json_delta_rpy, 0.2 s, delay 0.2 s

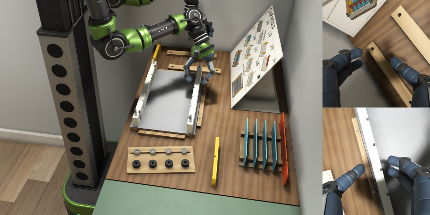R 425 -60 971, -10 -40 -91, -98 18 3, 39, tips 0 -29 145, 12 28 146, -12 28 146. L 423 254 983, 46 11 -88, -61 -68 -40, 48, tips 0 33 145, 12 -32 147, -12 -32 147. Base. Camera 496 -1257 1833, -14 75 -64, 98 17 0

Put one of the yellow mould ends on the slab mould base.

{"right": {"position": {"x": 4.5, "y": -16.2, "z": 8.7}, "rotation": {"roll": 10.0, "pitch": -3.3, "yaw": -14.0}, "grip": 0.32}, "left": {"position": {"x": 0.0, "y": -0.3, "z": 0.1}}}
